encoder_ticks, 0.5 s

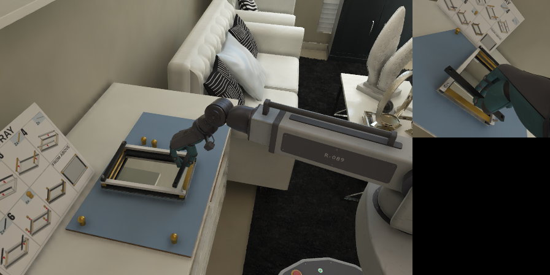R joints 10 88 42 11 -55 -21, 650 -37 103, -2 -4 -100, 99 13 -3, 10, tips 16 34 122, 24 60 122, 6 59 123, -8 30 68, -17 31 61. Torso joints 614. Base. Camera 365 696 839, 22 -75 -63, -96 -29 2
2158,3045,42,2177,1426,1804,10,16,34,122,24,60,122,6,59,123,-8,30,68,-17,31,61,614,0,0,2048

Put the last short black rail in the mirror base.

2182,3036,40,2203,1428,1747,0,17,43,120,24,56,121,6,55,122,-8,30,67,-17,31,62,614,0,0,2048
